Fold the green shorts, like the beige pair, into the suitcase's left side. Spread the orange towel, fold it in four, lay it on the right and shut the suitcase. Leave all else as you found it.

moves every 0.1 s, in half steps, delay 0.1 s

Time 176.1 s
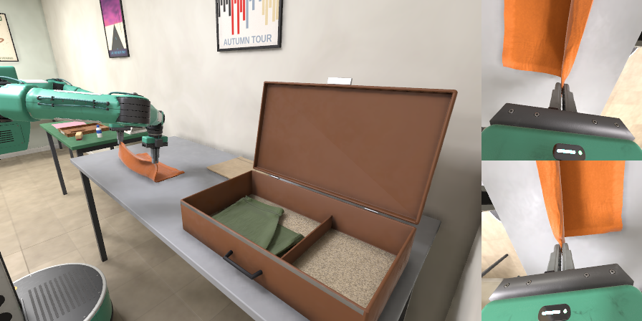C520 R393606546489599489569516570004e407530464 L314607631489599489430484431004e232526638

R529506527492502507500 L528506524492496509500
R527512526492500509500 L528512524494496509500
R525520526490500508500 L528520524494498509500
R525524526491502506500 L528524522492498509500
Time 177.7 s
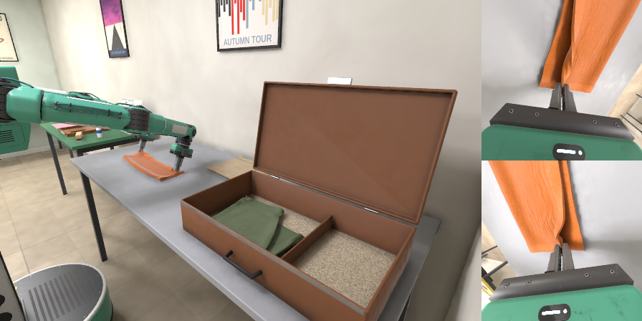C520 R411626565470591470566542561004e391546500 L333626647470591470441458431004e273544620

L497498495
hold
hold
R502498500502500498509 L502498500503498497510
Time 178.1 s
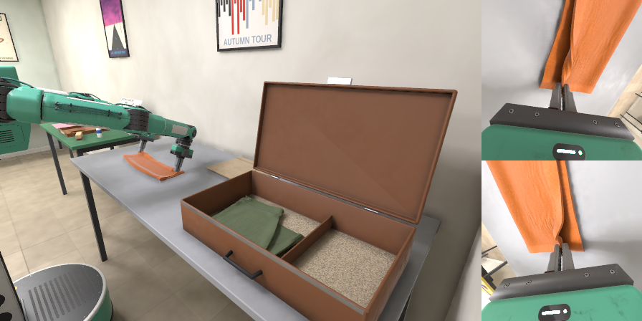C520 R411626565470591470567542562004e391546501 L333626647470590470441458432004e273544620

R507500506505500495518 L507500506506498493520
R509498508508500491500 L510498508510500490500
R510498510511500488504 L510498510513500486503
R512498511513500486500 L514496513515500485500
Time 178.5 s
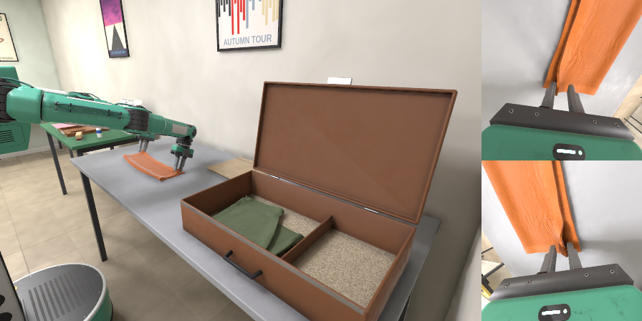C520 R413626567474593474568537563027e392544499 L335627649475594475439465429027e270542622

R514498513515500485500 L517496516516500483500
R517496516515500485500 L519496518518500481500
R517496516515500485500 L517494518518500483504
R513496515515500485500 L512486513515494485500
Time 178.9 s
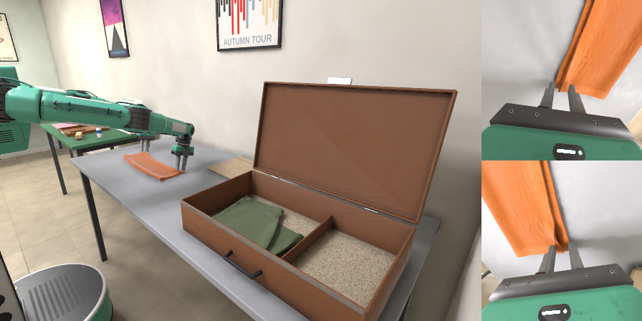C520 R417626570485598484571522567026e395543495 L339626653487598487435482426031e265540626

R508492510515498485507 L509474506513488488506
R501476504512494490500 L503452503510482492500e483466515
R494456501509490494505e515472487 L502434500508480493503
R488440499507488495500 L502432500505478495500
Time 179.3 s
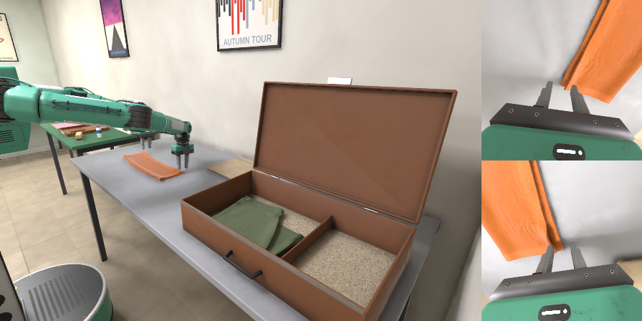C520 R418623572494600493571509570039e399538489 L341619655495600495442493419040e259532630

R483432503505486495500 L500444498505476497500
R481440502505484497500 L498456498502476500500
R481450502502480498503 L498462498502476502500
R479456502502480498500 L498464498500476502500
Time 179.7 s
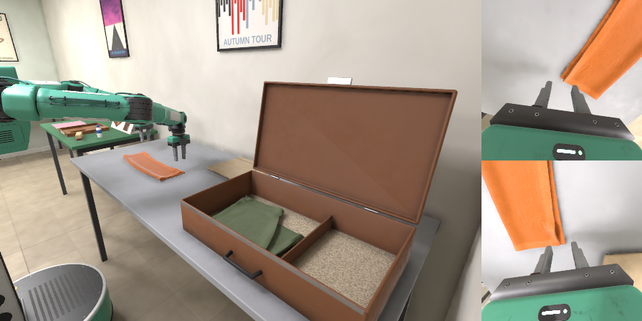C520 R415610573498600497563504578041e402531485 L341608655497600497457496410040e257526631

R477456503502480498500 L499464496500476500503
R475456503500478498500 L497466495500474500500
R473458502500478500500 L497466495502476502500
R473460502502478500500 L497468495502476502500
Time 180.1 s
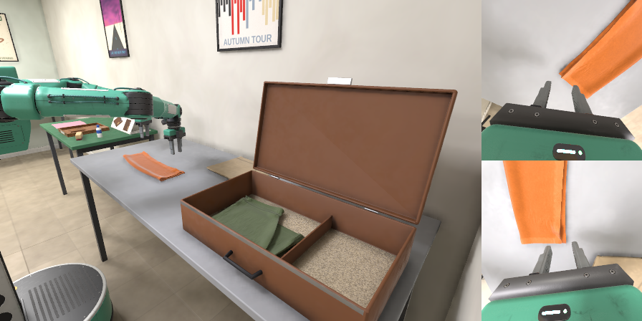C520 R411603574499600498551502586041e403527484 L342602654497600497473496404043e256524632

R473460502502480500503 L499470494500476502500
R471462504500480498500 L497470493500476502500
R468462505500478498500 L497472493500476502503
R464466505500478498500 L495474495502476500500
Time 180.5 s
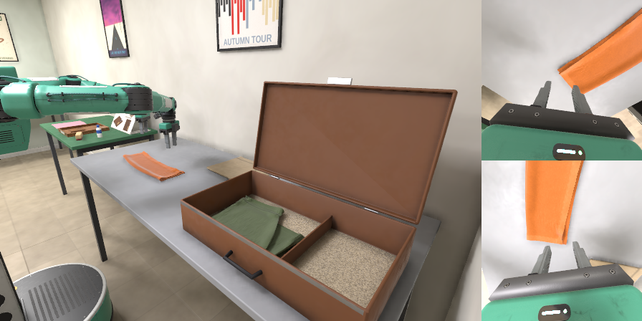C520 R405594575500600499537501593044e403523484 L341596653496600496490496401043e255520632

R464466505502478500500 L495476493502476500500
R462466506502478500500 L495476493500476502500
R462470506500480498503 L495480493500474502500
R460474508500480498500 L496482491500474502500
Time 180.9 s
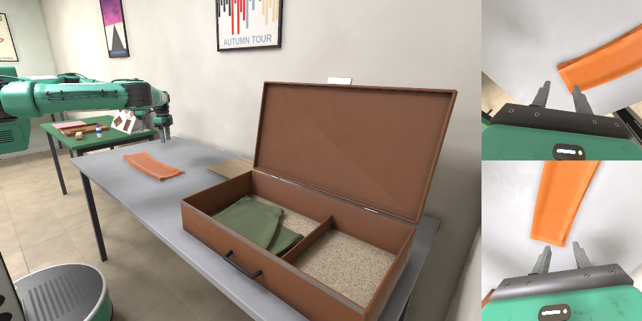C520 R396586576501600500519500598044e403519485 L341590652495600496511496401046e254517633

R458474507502478500500 L496486491502476502503
R456476507502478500500 L496486491502476502500
R456480507500480498500 L494488491500476500500
R460484508500482498500 L494490491500480500500
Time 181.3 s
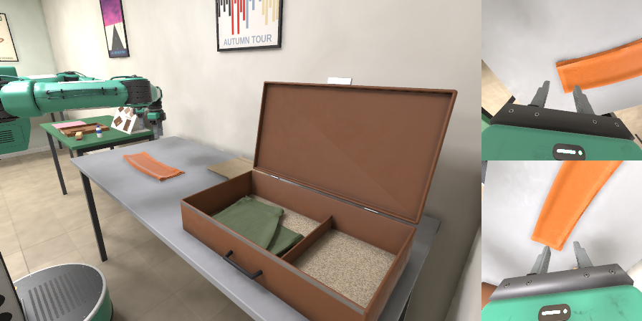C520 R387582578502600501503499600047e402517487 L340588651495600495530497405049e253515633

R464486507500484500503 L493494492500482502500
R472490504502488500500 L496498491500486502500
R481494502502492500500 L497498493502490500500
R490496500500496500500
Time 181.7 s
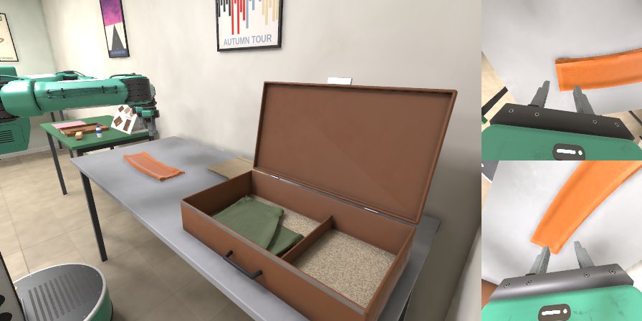C520 R381580580503600502493498600050e401516489 L339587649495600495540497409049e253515633

hold
hold
hold
hold
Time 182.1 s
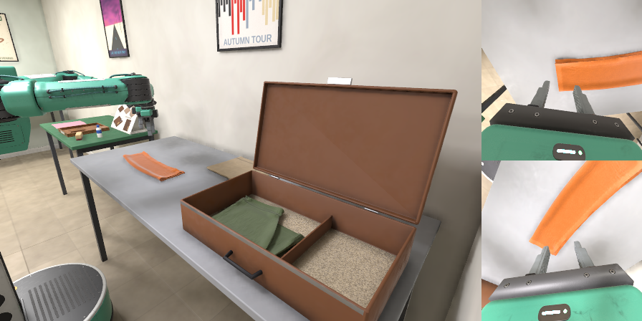C520 R380579580503600502492498600050e401516489 L339587649495600495542498409049e252515633

hold
B503503500
B510510500
B521521500
L499504506498500500500 B531530499
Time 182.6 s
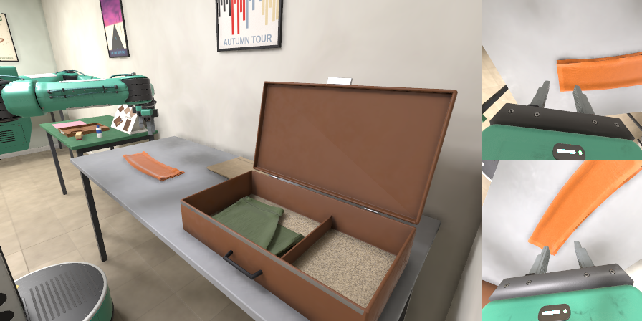C520 R380579585502600503492498600050e401516496 L339586654495600496542499409049e252515639

B538537499
B541540499
B540539499
B535533499
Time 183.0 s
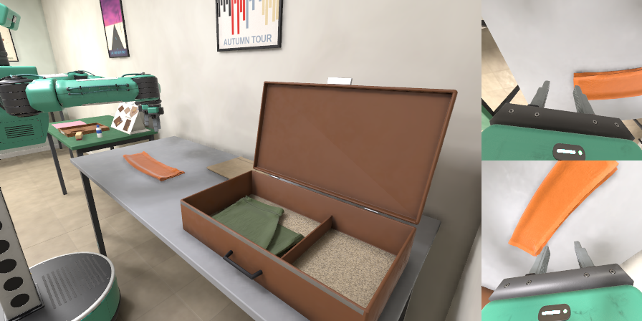C520 R381580610502600501492499600050e401516518 L340588679495600494542497409049e253515663

B527526500
B517517500
hold
hold
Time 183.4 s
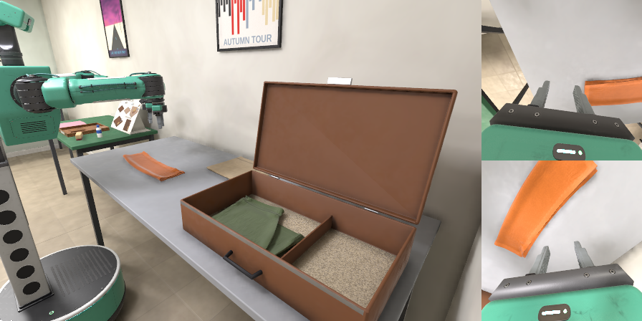C520 R381580621503600501492499600050e402516529 L341587690495600494542497409049e253515674

hold
hold
hold
hold
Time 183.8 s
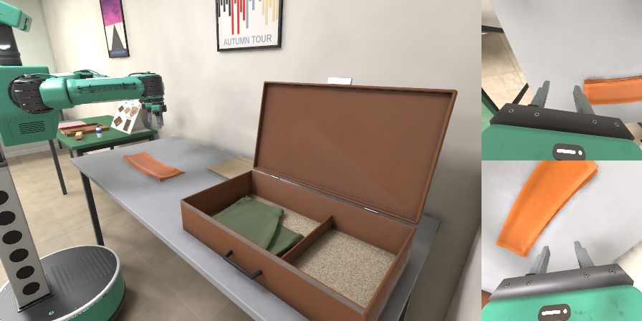C520 R381579620502600502492498600050e401516529 L341587689495600495542498409049e253515674

hold
hold
hold
hold
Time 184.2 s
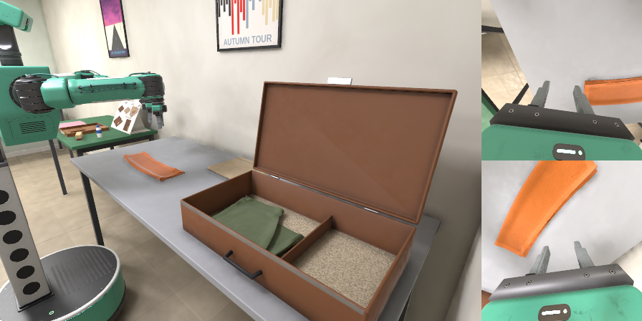C520 R381579620503600502492498600050e401516529 L341587689495600495542497409049e253515674

R483500494500498500500 L498500489500498500500
R464500488500494498500 L498504479498496502500
R443500482501490496500 L496506469498494502500
R429502477501486496500 L494508460498494502500
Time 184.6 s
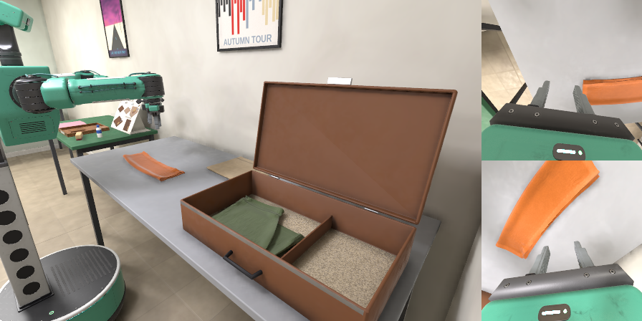C520 R376580619504600502489498599050e401516529 L341588687494600494544497410049e253515674

R420506475499484496500 L494512454496492501500
R415510476499484496497 L494514452496490501500
R414516480499484496497 L495516454496490501500
R416520482499482494500 L495518454495490503497
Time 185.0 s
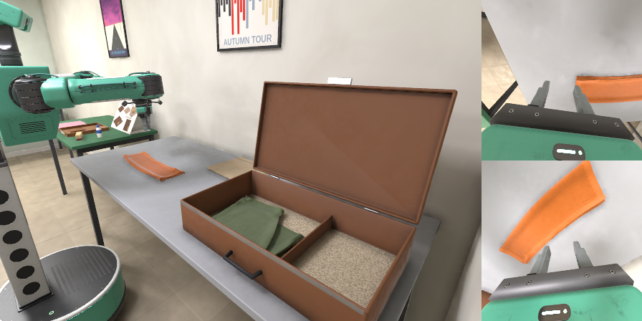C520 R356582614507600502476499597047e399516534 L340591676494599490550495413049e252517674

R423520488501482494500 L495522456495490503497
R426522490501482496500 L495522456496490501500
R430526493499482496500 L494522460496490501500
R433528498499482496500 L496524460496490501500
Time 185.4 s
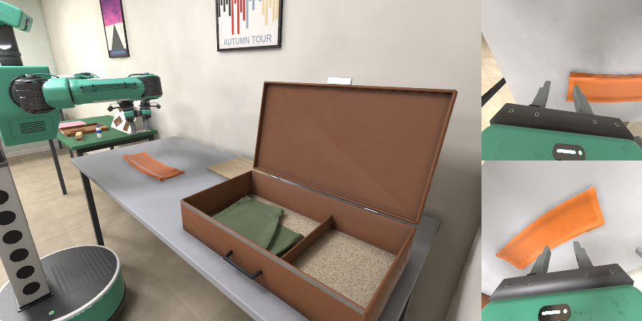C520 R341587612511599504463501593047e395518542 L339596667493599487556493418046e252519674

R440530504501484496500 L495526464495490503500
R447530509501484494500 L495526466495490503500
R452532512499482494500 L495526466496490501500
R457532519499482496500 L495526468496490501500
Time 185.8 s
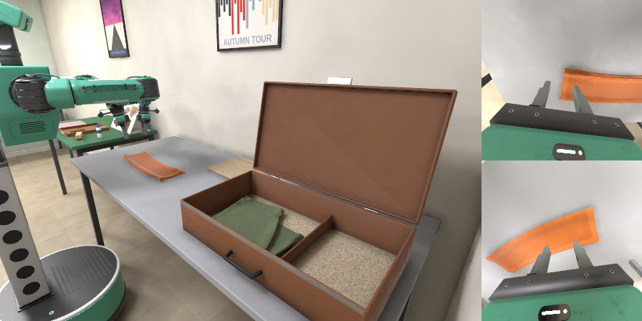C520 R329594614515599505452503587047e388521552 L338602660493598483563491422046e253523674

R462534525501484496500 L494528472496492501500
R466538527501486496500 L495530474
R469544528501490496500 L495532474500498500500
R471550531501490496500 L495536476
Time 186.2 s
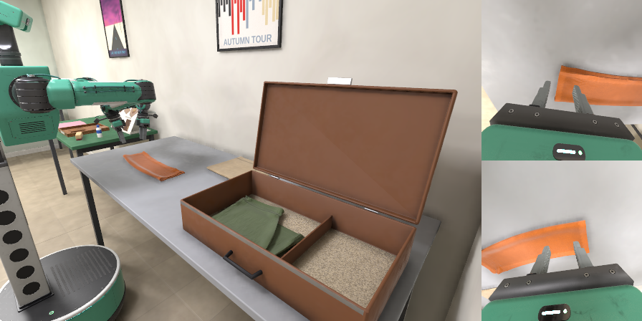C520 R321603620517598506443505582047e381526560 L337609655493598481566490425046e253526674

R471556531500490498500 L495538476
R473558531498490498500 L496538481
R480554528499492496500 L496536483e511516494
R482548527500492498500 L497532487
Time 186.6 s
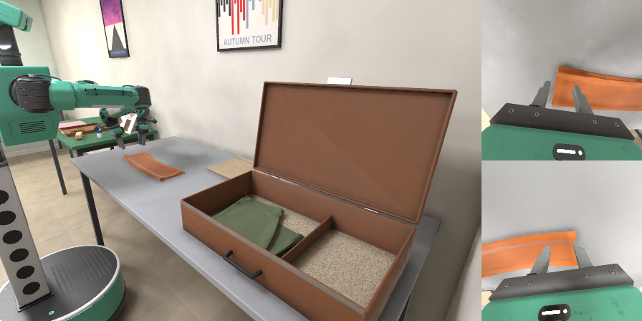C520 R316614627519598506438507578047e374531566 L336617651493598481566490425046e254530673

R488538520502494498500 L498522489
R491526512502496498500 L498516491
R497512505
R498502500 L498502498
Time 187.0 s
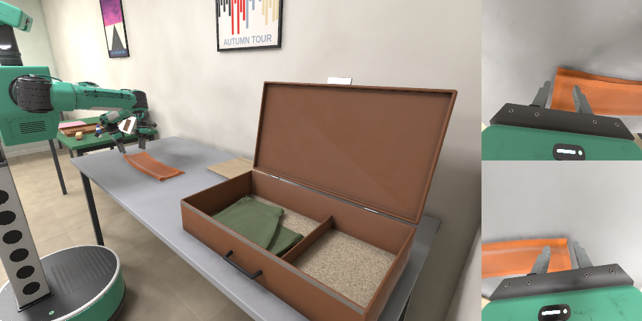C520 R314622631520598507435507576047e368537569 L336622650493598481566490425046e255532672

hold
hold
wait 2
R501498496
R503498497
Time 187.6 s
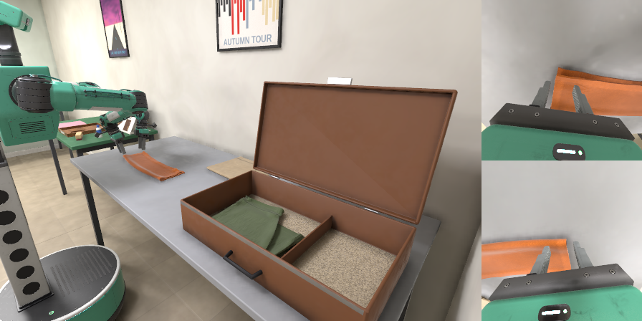C520 R314622631520598508435507576047e368537569 L336622650493598481566490425046e255532672

hold
hold
hold
R500502498 L499502496
R502508498 L499506496
